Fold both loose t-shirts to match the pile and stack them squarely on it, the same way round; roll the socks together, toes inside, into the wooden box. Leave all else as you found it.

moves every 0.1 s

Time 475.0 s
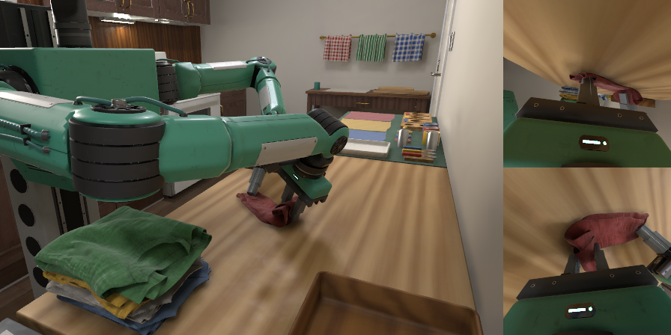C518 R517585424476591533447459574026e459526345 L497584451467564430590500457000e505518576

hold
hold
R500502498500500499497
R500502499499500499500
R499501500498500499497
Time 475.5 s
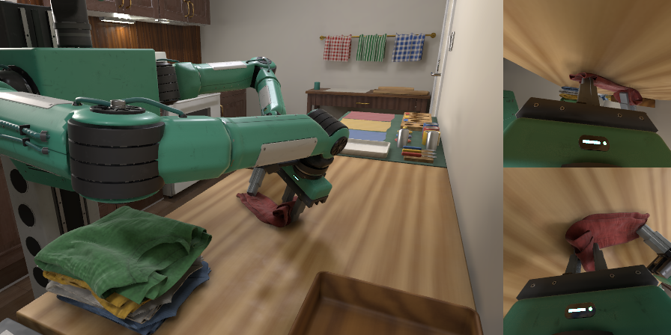C518 R517585424476591533447459574022e459526345 L497584451467564430590500457000e505518576

R499500500497500498500
R499499501497500497500
R498498501497500497500
R498498500496500497500
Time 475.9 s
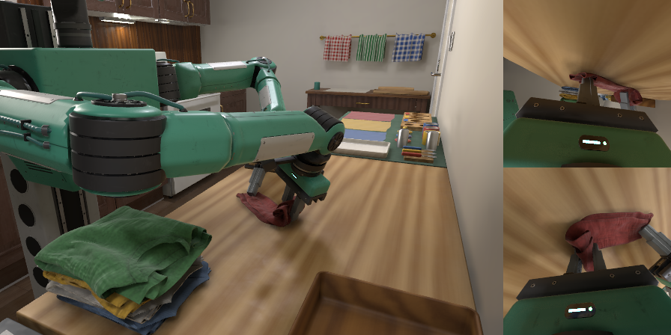C518 R517585424479593529446464576020e459524346 L497584451467564430590500457000e505518576

R498498500494500496500
R498498501492500494500
R498497501490500493500 L499500500
R497497501489501492500 L500498503
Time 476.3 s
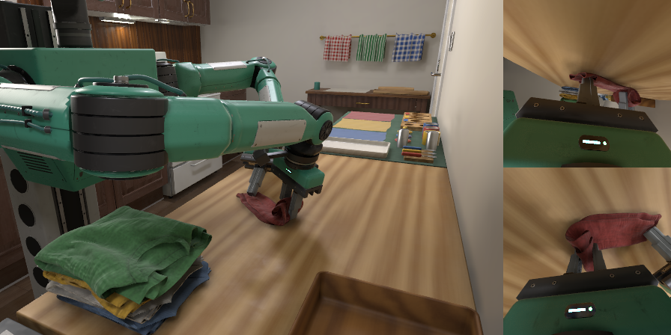C518 R517585425487598517444478580019e460519347 L497584451467564430590500457000e505518576

R497497501488501491500 L502494508
R497497501487500491500 L504491511
R496497501487500491500 L505489513
R497497501487501491500 L506487515
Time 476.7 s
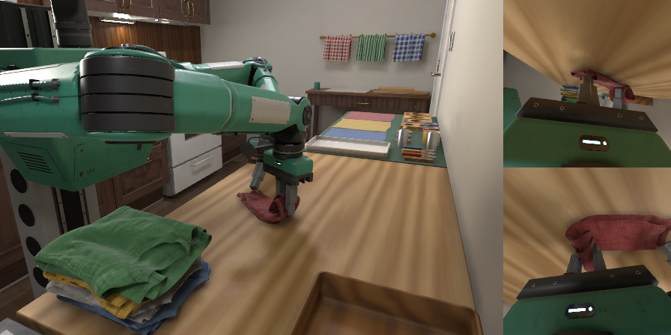C518 R516584425499600501443499582019e462511351 L499582455467564431590500457000e501518581

R498497501487501491500 L508486516
R497497501487500491500e506482519 L510485517
R497497501488500491500 L513483517
R497497501488500492500 L516482517e489497508
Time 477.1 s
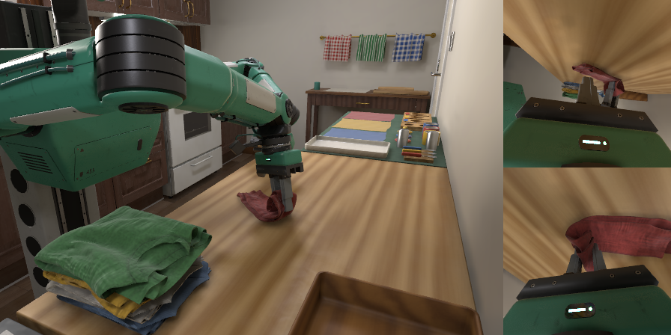C518 R515583426515597479445526580019e464503359 L504575463467564430590500457000e494519588

R498498500488501492500 L520481516
R498498500488501492500 L523481515
R498498501488500492500 L525481515
R497498501489500492500 L526481514
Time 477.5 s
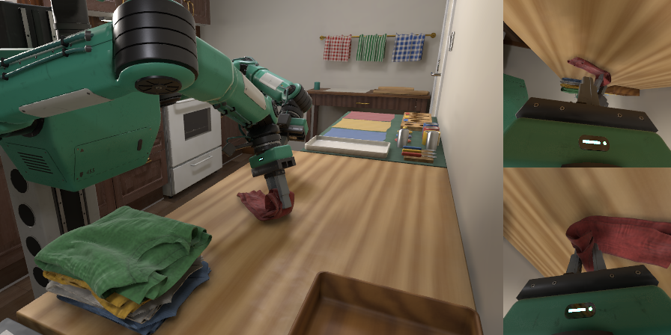C518 R515583426526588461450547573019e467498368 L515567470467564431590500457000e490518591

R497497500489500492500 L527481513
R498498500489500493500 L526482512
R498498501490501494500 L525483510
R498498500491501494500 L522485509
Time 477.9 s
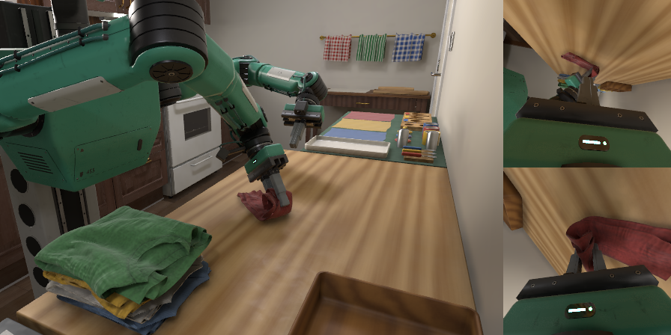C518 R514582427534579449456561565019e469495377 L525560475467564430590500457000e491517590

R498498500492500494500 L518487507
R498498500492500495500 L510492503
R498498501493500495500
hold
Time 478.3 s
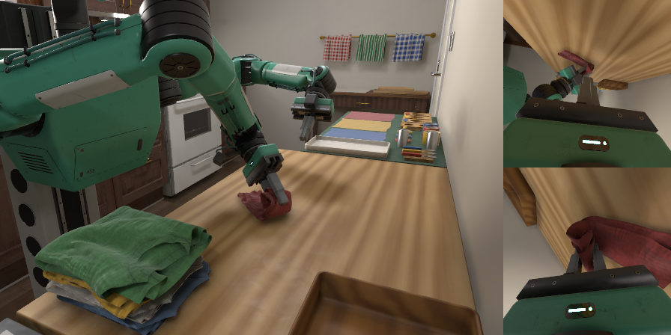C518 R514582427540569439462573557019e470494385 L532555478467564431590500457000e492516589

hold
hold
hold
hold
hold
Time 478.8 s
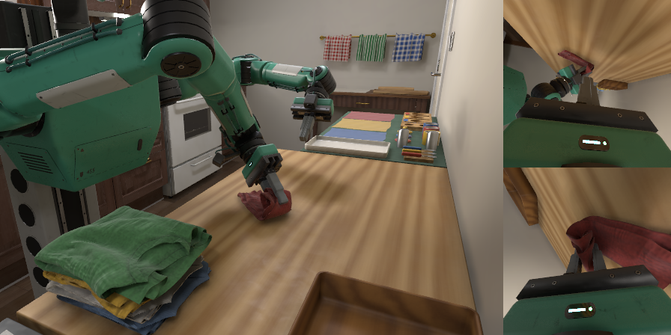C518 R514582427541567438463574556019e470494385 L532556478467564431590500457000e492516589

R498499500
R497499501499500500503
R497499503500500500500
R497499504502500501500
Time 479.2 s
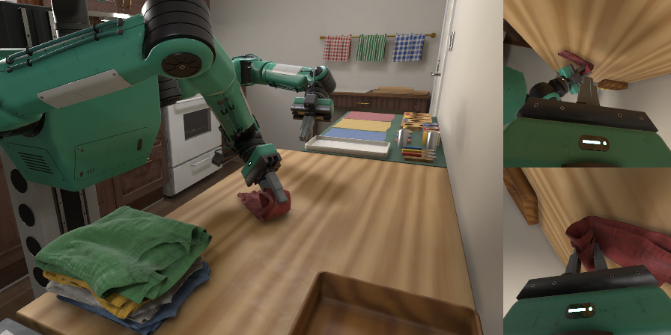C518 R513582428541567438463574556022e470494386 L532556478467564431590500457000e492516589

R496499504504500503500
R496499503507500504505
R496499504510500506500
R495499505512500508504
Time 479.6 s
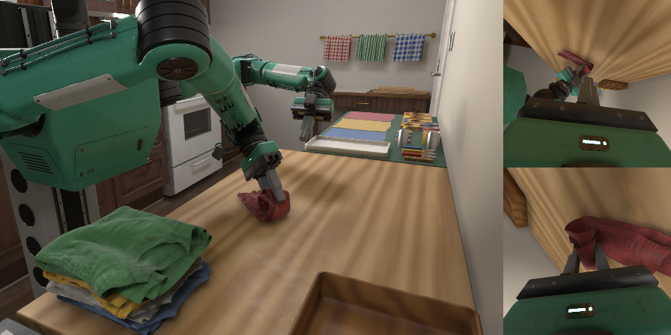C518 R512581430535577447457563564032e469494381 L532556478467564431590500457000e492516589

R495499505514500509500
R495500505515500510505e496507476
R495500505514500509500
R495499506513500508505
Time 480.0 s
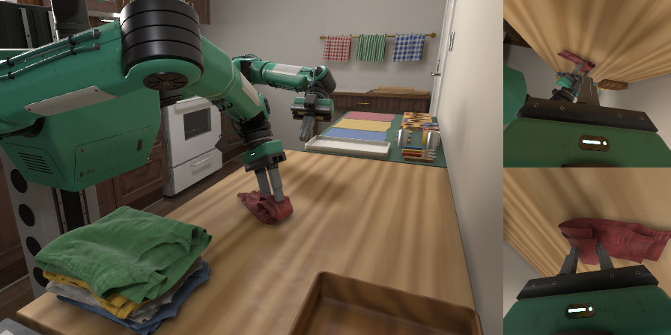C518 R510582433523591465450542576042e467497371 L532556478467564431590500457000e492516589

R495499505511500507500
R495500505510500507505
R495500506509500506500
R496500504507500504503
